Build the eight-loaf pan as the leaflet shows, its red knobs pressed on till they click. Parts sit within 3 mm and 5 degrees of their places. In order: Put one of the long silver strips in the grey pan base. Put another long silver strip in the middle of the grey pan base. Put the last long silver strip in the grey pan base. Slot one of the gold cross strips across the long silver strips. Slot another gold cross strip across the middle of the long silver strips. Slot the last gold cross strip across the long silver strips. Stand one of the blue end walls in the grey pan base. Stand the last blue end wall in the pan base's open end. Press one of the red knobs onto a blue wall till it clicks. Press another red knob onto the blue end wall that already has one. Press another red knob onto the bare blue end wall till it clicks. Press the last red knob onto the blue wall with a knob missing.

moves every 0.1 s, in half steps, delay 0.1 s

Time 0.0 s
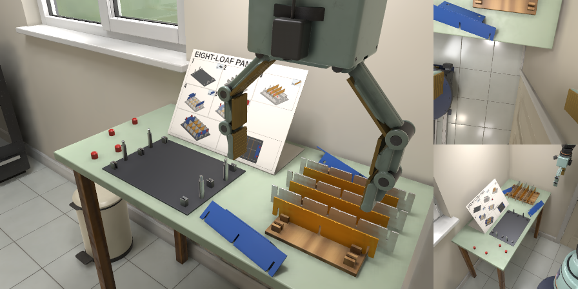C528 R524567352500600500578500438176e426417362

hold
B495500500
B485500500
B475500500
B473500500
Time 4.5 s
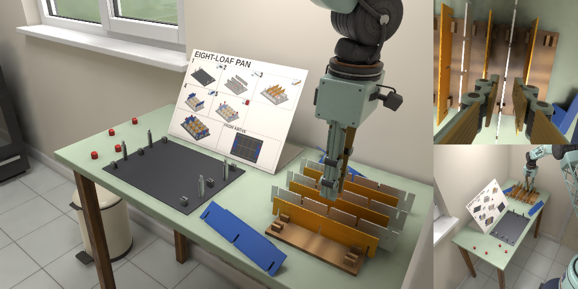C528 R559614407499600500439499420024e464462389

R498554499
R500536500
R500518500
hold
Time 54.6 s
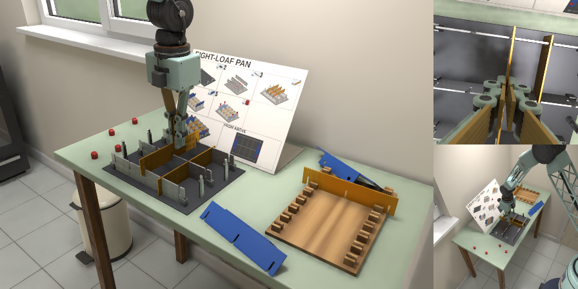C528 R470617473500600500578500438001e419436433

R500530500
R500522500
R500518500
hold
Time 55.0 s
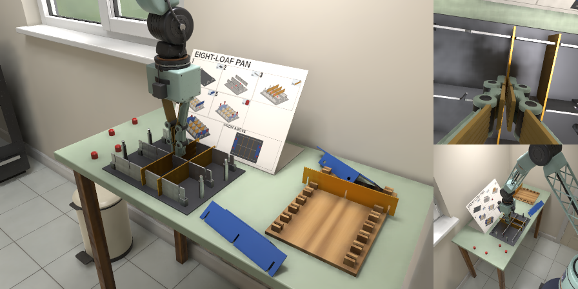C528 R470624473500600500578500438002e422439435

R500504500
hold
hold
R500500500
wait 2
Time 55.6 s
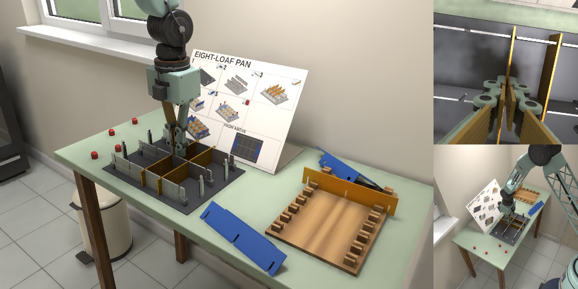C528 R470624473500600500578500438001e422439435

hold
R500500500500500500518
hold
hold
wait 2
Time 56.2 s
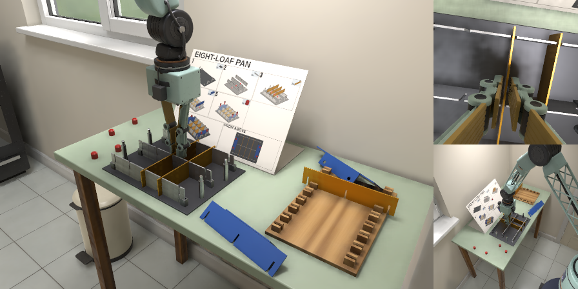C528 R470624473500600500578500438024e422439435

hold
R502492501
R504470499500502500500
R514452493500508500500
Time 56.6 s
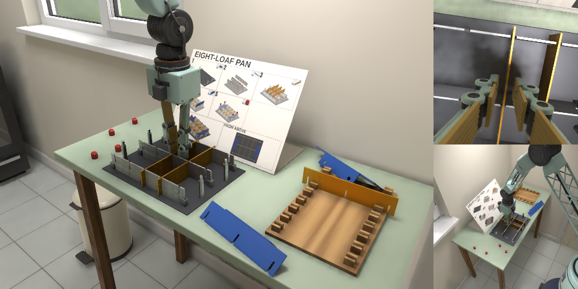C528 R471623473500600500578500437024e421437434

R535444484500520500500
R560454476500528500500
R579474467499534502500
R590492464499536502500
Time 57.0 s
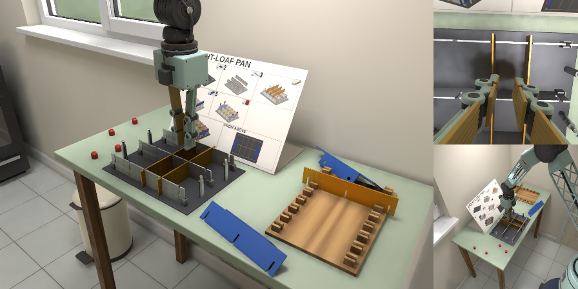C528 R480612469500600500567500426024e422434426

R593500462498536499500
R591500462499534498500
R591500462499534498500
R593502462499536498500
